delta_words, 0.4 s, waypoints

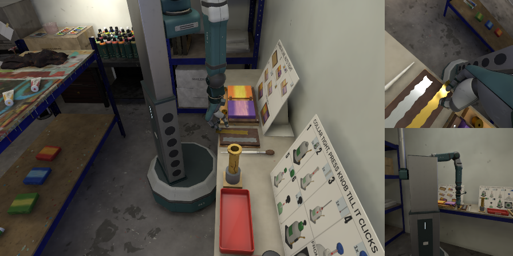R 97 689 833, 60 80 -7, -79 60 10, 11, tips 15 30 124, 15 67 126, 6 44 74. Base. Camera 735, -4 64 77, 100 6 0

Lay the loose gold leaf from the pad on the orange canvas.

R left 30 down 1 away 2 cw 4 close 1t500500500i501497499m500500500 B500500500
